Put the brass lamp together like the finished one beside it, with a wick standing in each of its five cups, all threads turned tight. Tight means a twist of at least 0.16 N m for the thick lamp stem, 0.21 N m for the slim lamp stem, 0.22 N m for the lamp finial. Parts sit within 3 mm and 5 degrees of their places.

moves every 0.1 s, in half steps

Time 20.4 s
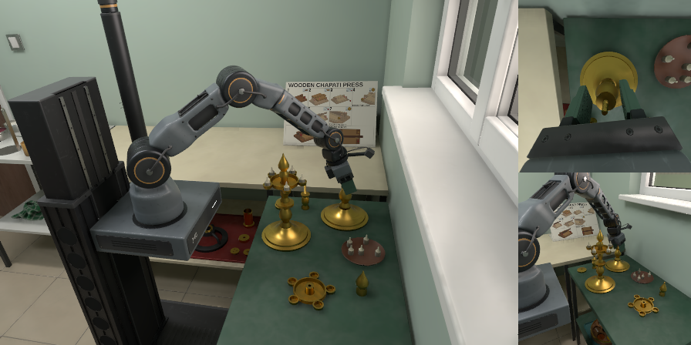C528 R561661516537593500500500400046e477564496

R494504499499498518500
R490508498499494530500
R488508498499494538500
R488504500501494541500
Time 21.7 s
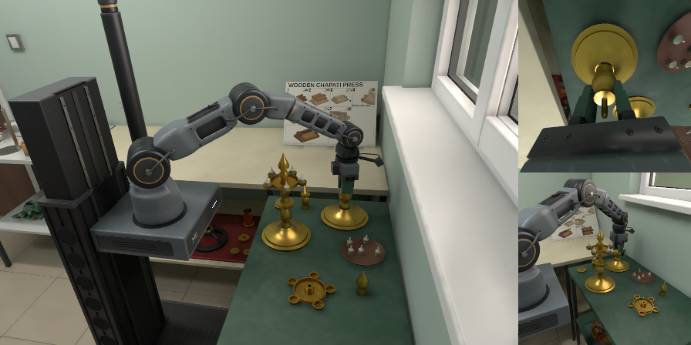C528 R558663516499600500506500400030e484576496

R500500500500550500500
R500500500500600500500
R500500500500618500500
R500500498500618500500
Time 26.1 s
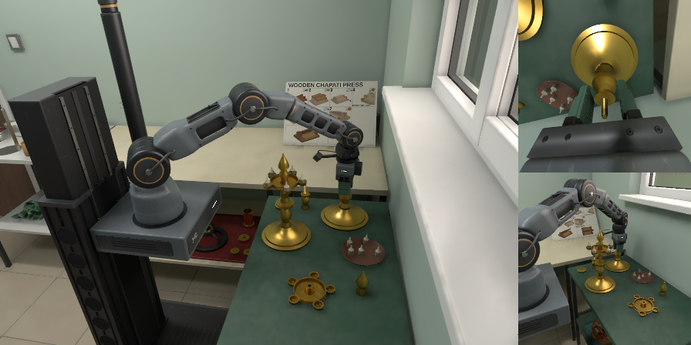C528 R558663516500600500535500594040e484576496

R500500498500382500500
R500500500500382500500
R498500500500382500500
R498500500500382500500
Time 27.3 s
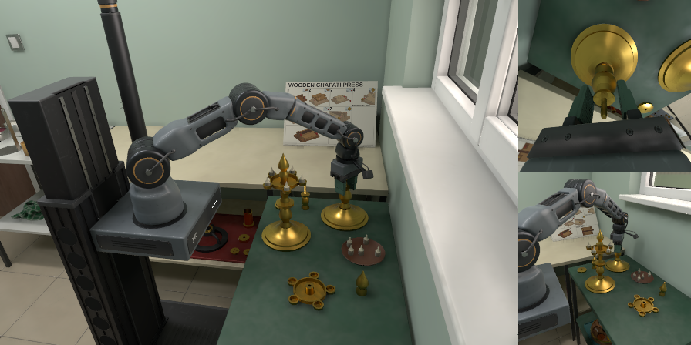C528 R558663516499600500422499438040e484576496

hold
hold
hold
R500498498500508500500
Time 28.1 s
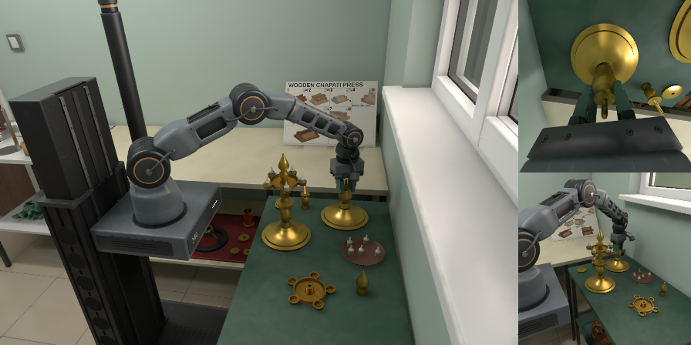C528 R558663516499600500400499491029e484576496

R498500498500618500500
R498500498500620500500
R498500498500620500500
R498500498500618500500
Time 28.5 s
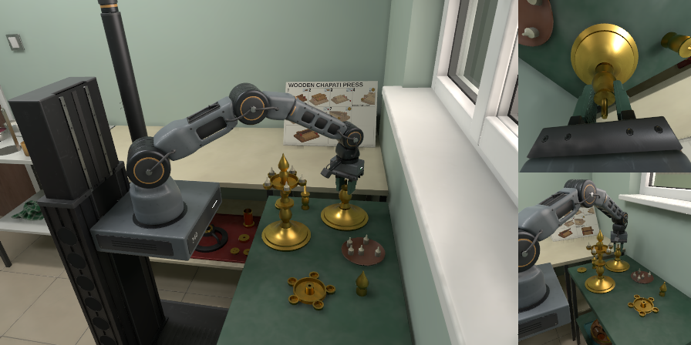C528 R558663516500600500431500572029e484576496

R498500498500620500500
R498500500500620500500
R498500500500620500500
R498500500500620500500
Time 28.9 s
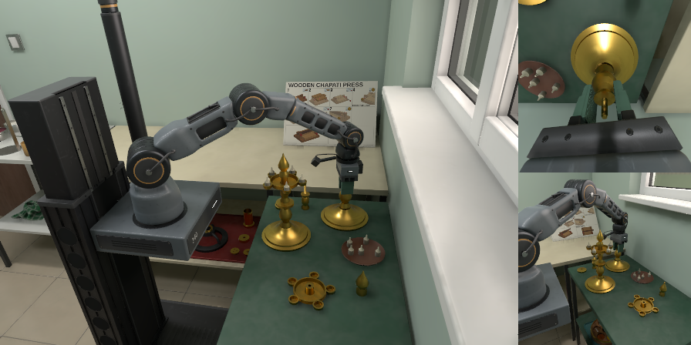C528 R558663516500600500513500599029e484576496

R498500500500620500500
R498500500500618500500
R498500500502620500500
R498500500502618500500
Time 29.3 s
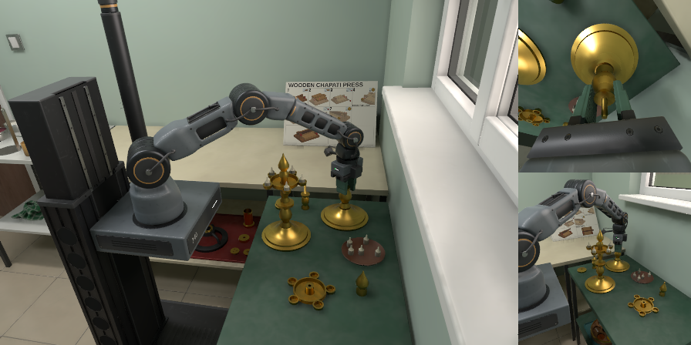C528 R558663516500600500586501551029e484576496

R498500500500618500500
R498500500500620500500
R498500500500620500500
R498498500500618500500
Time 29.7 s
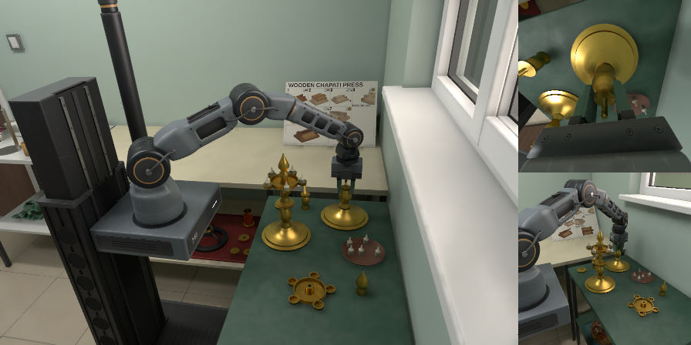C528 R558663516499600500597500476029e484576496

R500498500500614500500
R500498500500602500500
R500498500500560500500
R500498500500520500500
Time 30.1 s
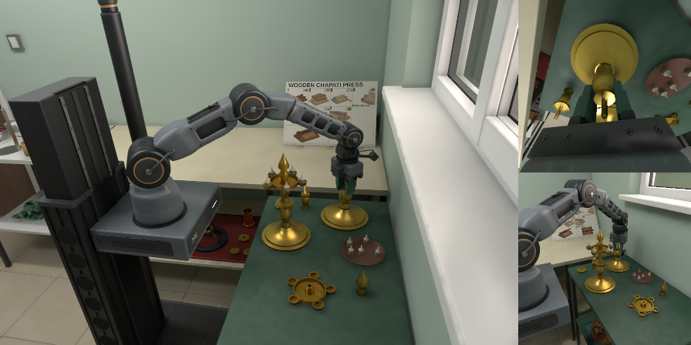C528 R558663516499600500550500413029e484576496

hold
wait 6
R500496500500500500510
hold
hold
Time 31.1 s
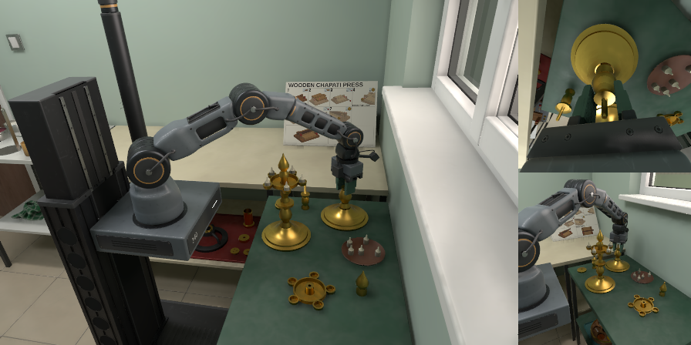C528 R558663516500600500548500413035e484576496

hold
hold
hold
R498502500500474500500
R500502500500426500500
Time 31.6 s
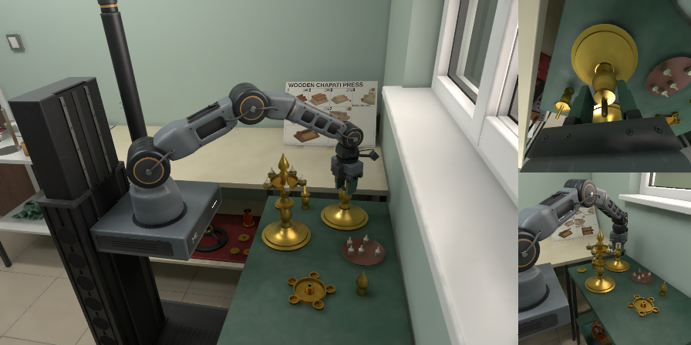C528 R558663516499600500555500416039e484576496

R500500500500392500500
R500500500500384500500
R500500500500382500500
R500500498500380500500
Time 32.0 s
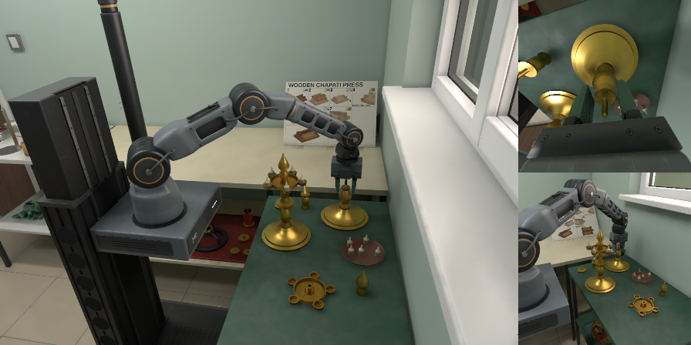C528 R558663516500600500597500475039e484576496

R500500498500380500500
R500498500500382500500
R500500500500382500500
R500500500500382500500
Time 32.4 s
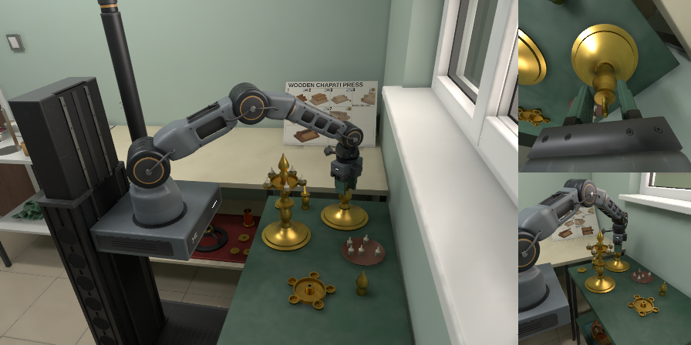C528 R558663516500600500572500569039e484576496

R500500500500382500500
R500500500500382500500
R500500500500382500500
R500500500500382500500
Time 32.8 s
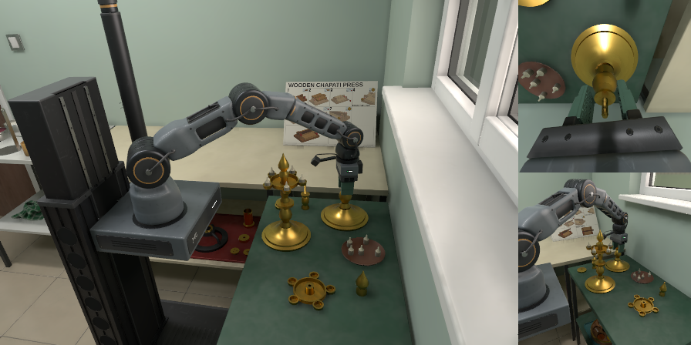C528 R558663516500600500491500600039e484576496

R500500500500382500500
R498500500500382500500
R500500500500382500500
R500498500500382500500
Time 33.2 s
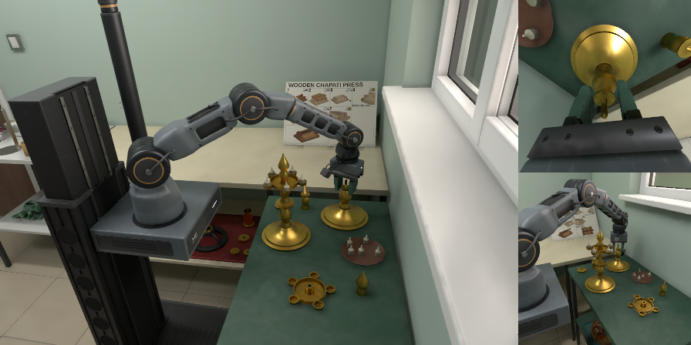C528 R558663516499600500417499555039e484576496

R500500500500382500500
R500500500500382500500
R500500498500384498500
R500500500500390498500
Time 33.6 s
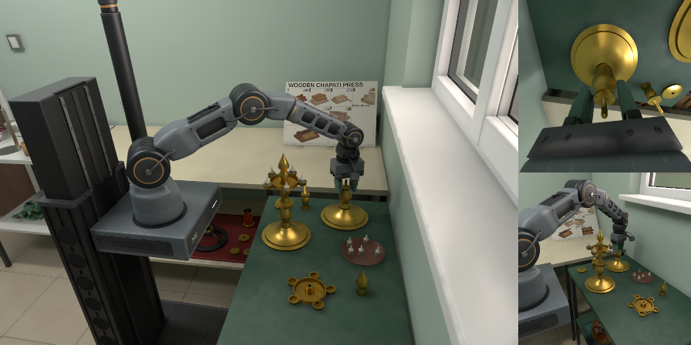C528 R558663516499600500405499470039e484576496

R500498500500418500483
R500500500500462500500
R500500500500490500500
hold
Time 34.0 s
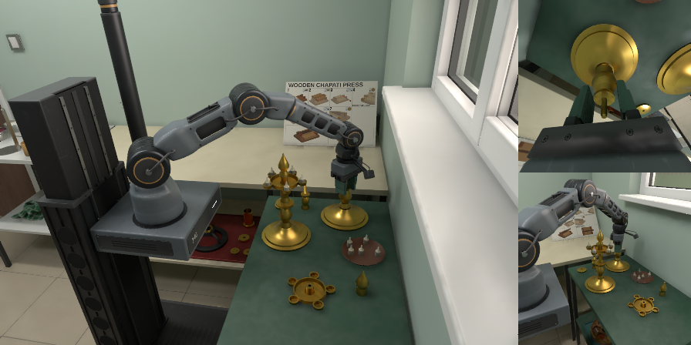C528 R558663516499600500423500437033e484576496

hold
hold
R498500498500528500500
R498500498500576500500
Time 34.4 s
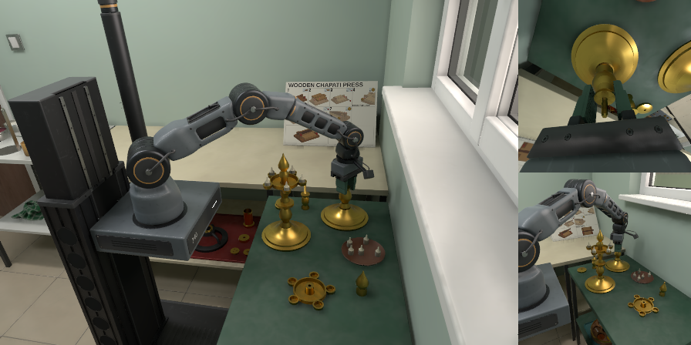C528 R558663516499600500418500443030e484576496

R498500500500608500490
R498500500500618500500
R498500500500618500500
R498500500500620500500
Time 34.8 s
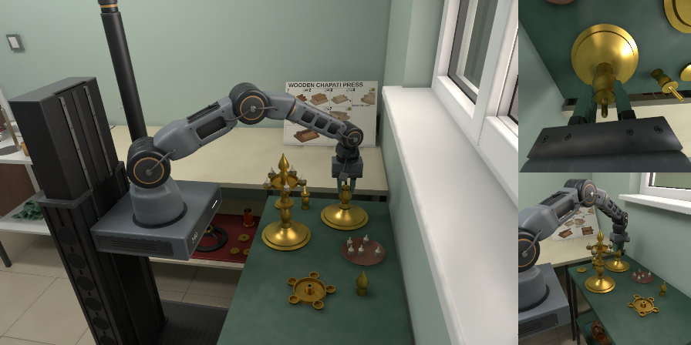C528 R558663516500600500403500523030e484576496

R498500500500620500500
R498500500500620502500
R498500500500620500500
R498500500500620500500
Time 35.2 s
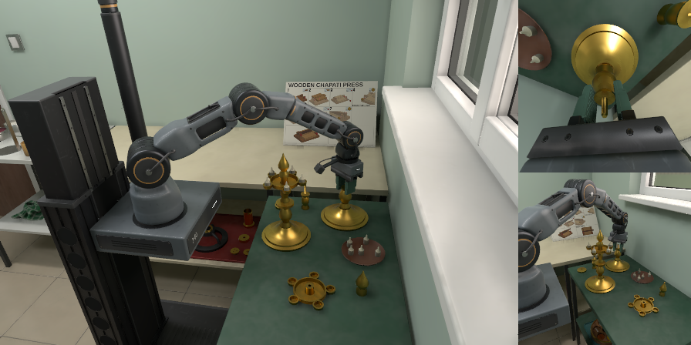C528 R558663516500600500459500591030e484576496

R498500500500618500500
R498500498502620500500
R498500498502620500500
R498500500502618500500
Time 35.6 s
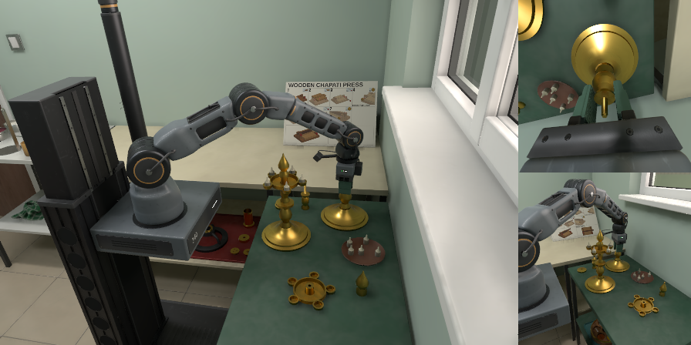C528 R558663516500600499546501589030e484576496

R498500500502618500500
R498500500502618500500
R498500500500618500500
R498500500500618500500
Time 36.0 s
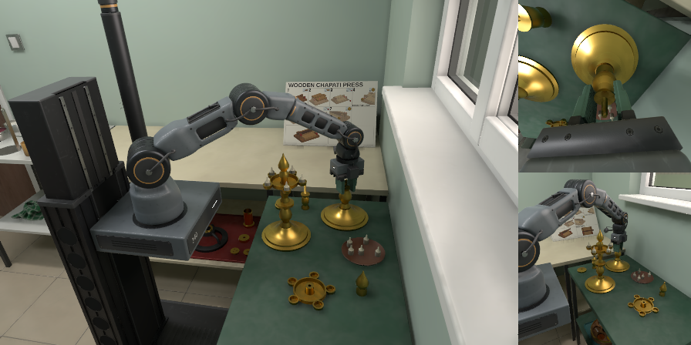C528 R558663516499600500598501521030e484576496

R498500498500620500500
R498500498500620500500
R498500498500616500500
R498500498500610500500
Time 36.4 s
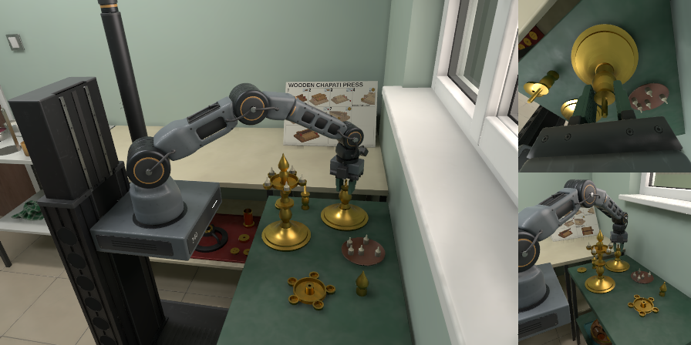C528 R558663516499600500577500437030e484576496

R498500500500582500510
R498500500500540500500
hold
hold
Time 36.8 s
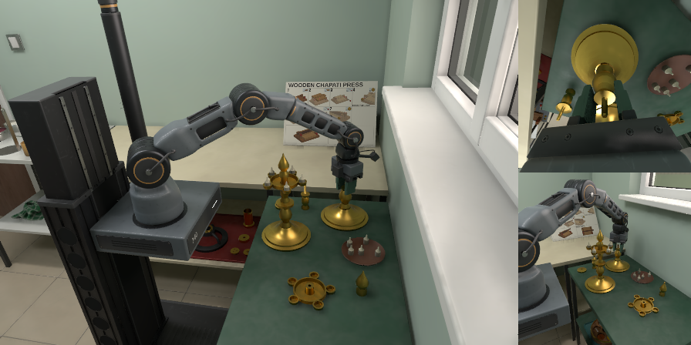C528 R558663516499600500548500412031e484576496

hold
hold
R500500498500472500500
R500500498500426500500
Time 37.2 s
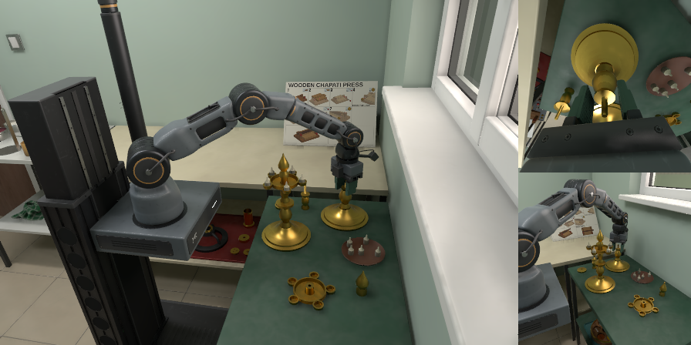C528 R558663516499600500555500417040e484576496

R500500500500394500500
R500500500500384500500
R500500500500382500500
R500500500500382500500
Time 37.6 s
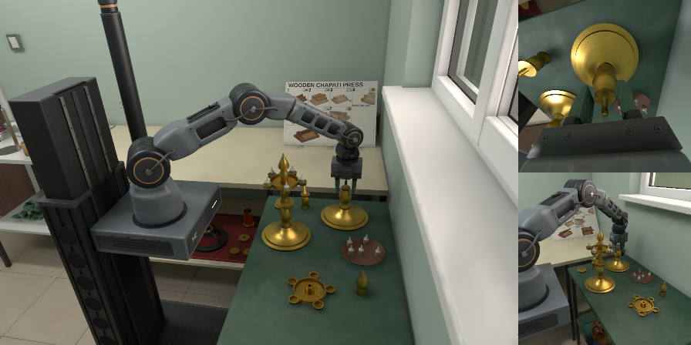C528 R558663516499600500599501486040e484576496

R500500500500382500500
R500500500500380500500
R500500500500380500500
R500500500500382500500
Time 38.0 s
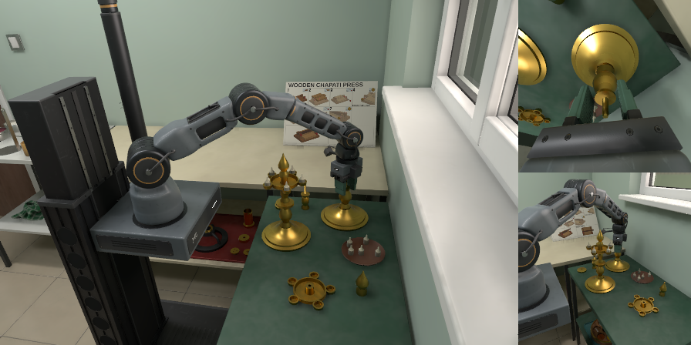C528 R558663516499600499580501561040e484576496

R500500500500382500500
R500500500500382500500
R500500500500382500500
R500500500500382500500
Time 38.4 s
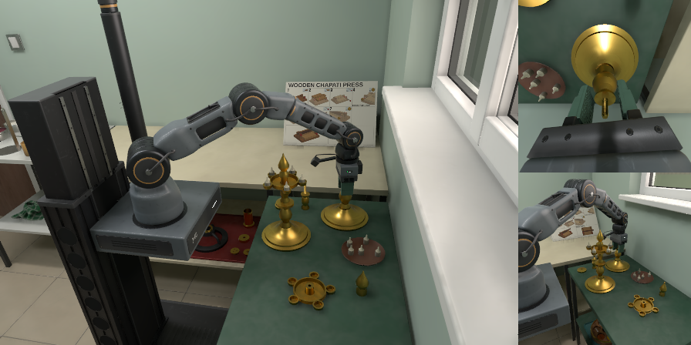C528 R558663516500600500502500600040e484576496

R500500500500382500500
R500500500500382500500
R500500500500382500500
R500500500500382500500
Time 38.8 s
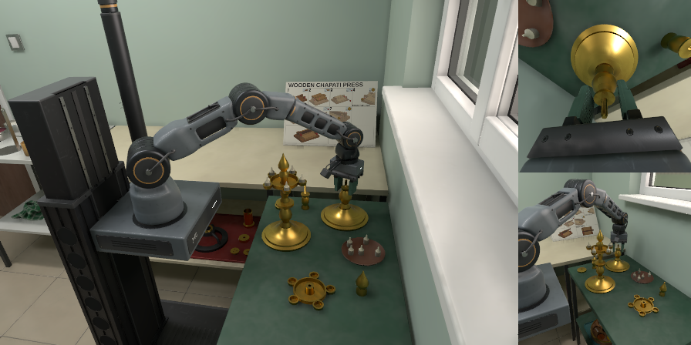C528 R558663516500600500417500555040e484576496

R500498498500382500500
R500498498500382500500
R500500500500386500500
R500500500500388500500
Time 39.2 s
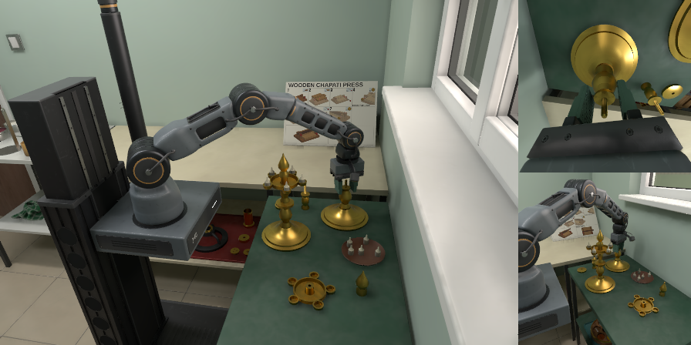C528 R558663516499600500405499470040e484576496

R500500500500418500482
R500500500500460500500
hold
hold
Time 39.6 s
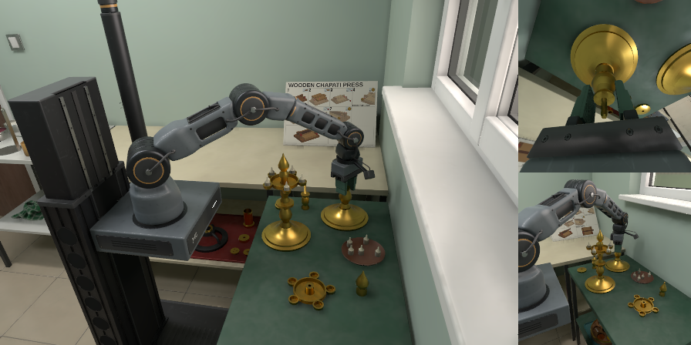C528 R558663516499600500423499436030e484577496

hold
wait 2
R498498500500502500490
hold
hold
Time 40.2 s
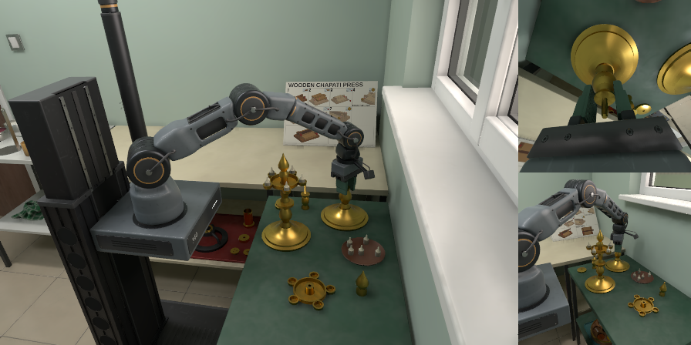C528 R558663516499600500422499437029e484577496

hold
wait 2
R498500500500550500500
R498500500500600500500
R498500500500618500500
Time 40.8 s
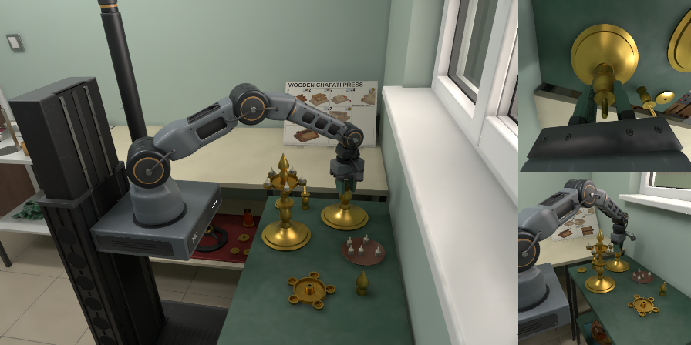C528 R558663516499600500402499480029e484577496

R498500500500620500500
R498500500500618500500
R498500500500620500500
R498500500500620500500
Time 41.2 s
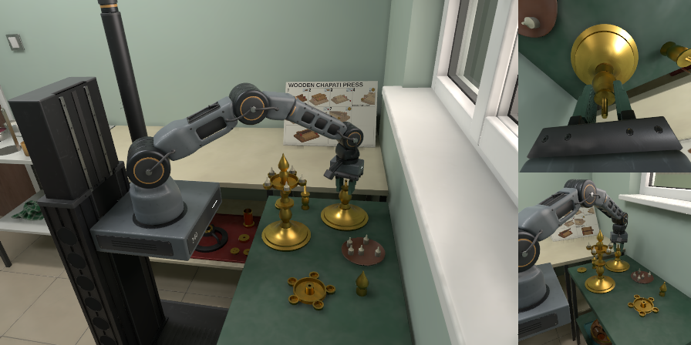C528 R558664516500600500423500564029e484576496

R498500500500620500500
R498500500500620500500
R498500500500620502500
R498500500500620502500
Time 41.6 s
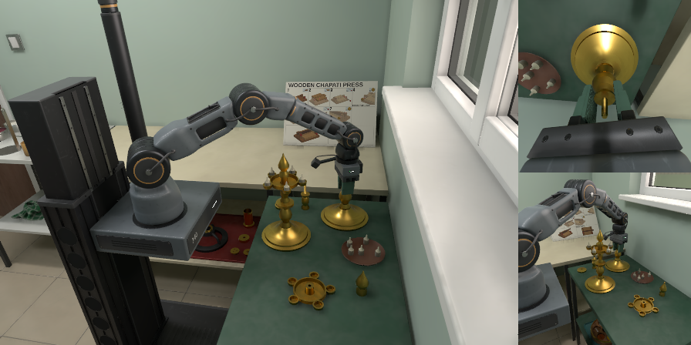C528 R558664516499600500501500600029e484576496

R498500500500620500500
R498500498500620500500
R498500498500620500500
R498500498500618500500
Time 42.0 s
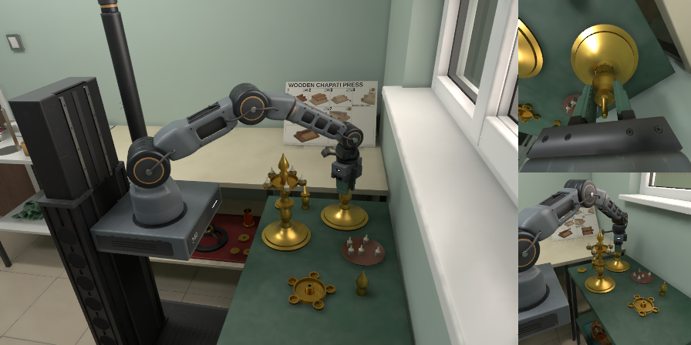C528 R558664516500600500579501561029e484576496

R498500500500618500500
R498500500500620500500
R498500500500620500500
R498500498500618500500
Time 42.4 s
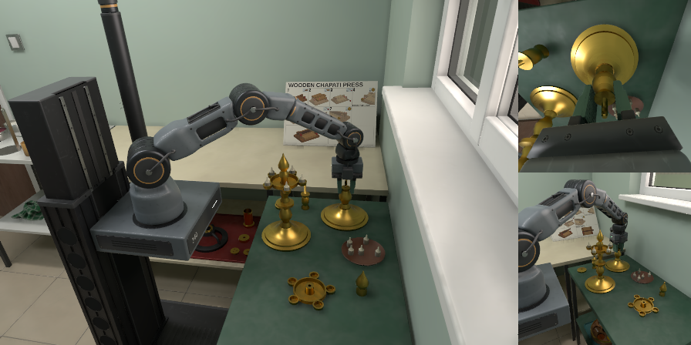C528 R558664516500600500597500476029e484577496

R498500498500618500500
R498500498500614500500
R498500498500600500510
R498500500500562500500
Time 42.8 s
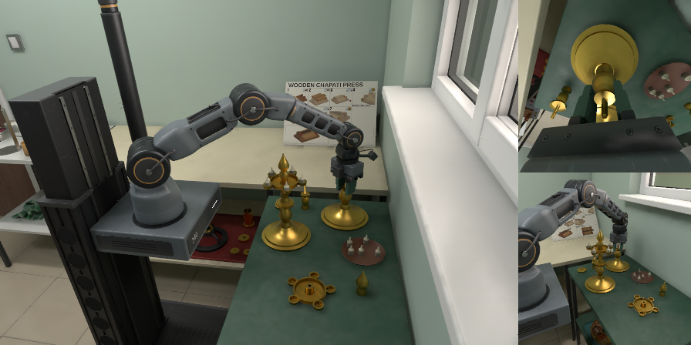C528 R558664516499600500552500414029e484577496

hold
hold
R498500498500500500500
hold
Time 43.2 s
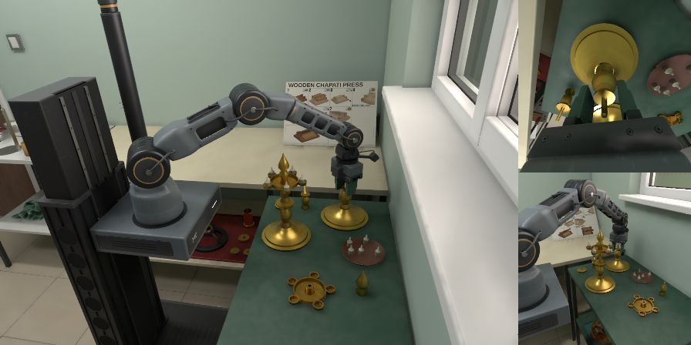C528 R558664516499600500548500412039e484577496

R500498500500492500500
R500498500500450500500
R500500500500404500500
R500500500500384500500
